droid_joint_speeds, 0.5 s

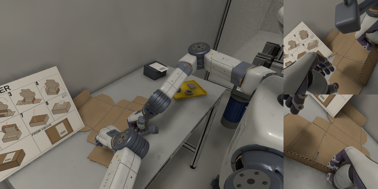R joints 88 28 -107 114 52 -74 95, 483 -43 23, -15 0 -99, 99 3 -15, 0, tips 13 37 123, 21 48 123, 5 51 122, -13 53 121, -29 53 109. L joints 54 53 -68 132 27 -68 59, 497 119 90, 23 -9 -97, -91 33 -25, 30, tips 15 -24 124, 21 -69 125, 4 -69 125, -13 -70 122, -27 -72 109. Torso joints 686. Base. Camera 171 491 675, 41 -71 -57, -84 -54 7

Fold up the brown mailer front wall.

[0.00, 0.01, 0.00, 0.00, 0.01, 0.03, -0.05, 1.00, 0.000, 0.000, 0.000, 0.000, 0.000, 0.000, 0.000, 0.000, 0.000, 0.000, 0.000, 0.000, 0.000, 0.000, 0.000, -0.24, 0.02, -0.09, 0.19, -0.34, -0.08, 0.16, 0.69, 0.000, 0.000, 0.000, 0.000, 0.000, 0.000, 0.000, 0.000, 0.000, 0.000, 0.000, 0.000, 0.000, 0.000, 0.000, 0.000, 0.000, 0.000, 0.000]
